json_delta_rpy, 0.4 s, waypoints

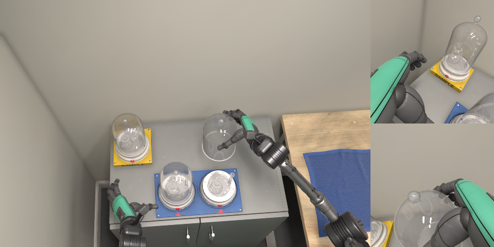R 623 -46 282, 34 66 -67, 89 -45 1, 96, tips 16 -18 120, 22 108 123, 4 107 125, -13 102 122, -28 99 105. L 517 275 170, 50 -51 -70, -71 -70 0, 96, tips 15 31 112, 21 -124 112, 4 -124 114, -12 -125 110, -29 -120 89. Camera 136 219 1406, 43 -12 -90, -25 -97 1

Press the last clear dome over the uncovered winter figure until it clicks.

{"right": {"position": {"x": -82.5, "y": 16.7, "z": 35.1}, "rotation": {"roll": 0.0, "pitch": 0.2, "yaw": 4.9}, "thumb": {"thumb_x": -0.9, "thumb_y": 18.7, "thumb_z": 3.6}, "index": {"index_x": -1.0, "index_y": -18.5, "index_z": 5.2}, "middle": {"middle_x": 0.8, "middle_y": -7.6, "middle_z": 0.8}, "ring": {"ring_x": 1.0, "ring_y": -3.1, "ring_z": 0.7}, "little": {"little_x": -0.3, "little_y": 1.5, "little_z": -0.3}}, "left": {"position": {"x": -0.1, "y": 0.0, "z": 0.4}, "thumb": {"thumb_x": 0.6, "thumb_y": 0.6, "thumb_z": -0.2}, "index": {"index_x": 0.1, "index_y": -0.3, "index_z": -0.3}, "middle": {"middle_x": 0.3, "middle_y": -0.4, "middle_z": -0.6}, "ring": {"ring_x": -0.3, "ring_y": 0.2, "ring_z": 0.5}, "little": {"little_x": 0.3, "little_y": 0.3, "little_z": 0.6}}}
